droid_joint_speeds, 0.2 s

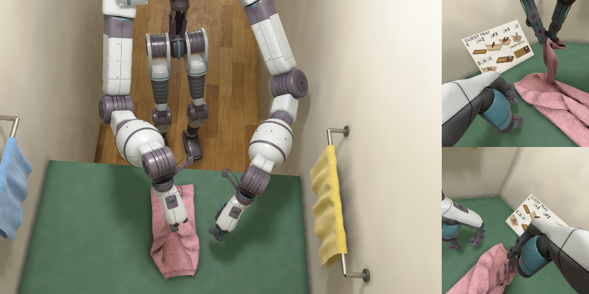R joints 42 13 -14 96 15 -90 10, 778 -169 1034, 1 0 -100, 100 10 1, 0, tips 21 43 152, 35 56 153, 6 57 153. L joints 55 21 -52 75 56 -56 10, 785 -17 901, -13 -23 -97, -86 50 -1, 30, tips 21 -33 153, 30 -83 155, 6 -83 155. Torso joints 569. Base. Camera 1182 -267 2385, -42 20 -88, 24 97 11

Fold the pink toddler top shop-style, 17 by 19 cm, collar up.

[-0.08, 0.08, -0.19, 0.14, -0.06, -0.01, 0.33, 1.00, 0.000, 0.000, 0.000, 0.000, 0.000, 0.000, 0.000, 0.000, 0.000, 0.00, 0.00, 0.00, 0.00, 0.00, 0.00, 0.00, 0.74, 0.000, 0.000, 0.000, 0.000, 0.000, 0.000, 0.000, 0.000, 0.000, -0.001, 0.000, 0.000, 0.00]
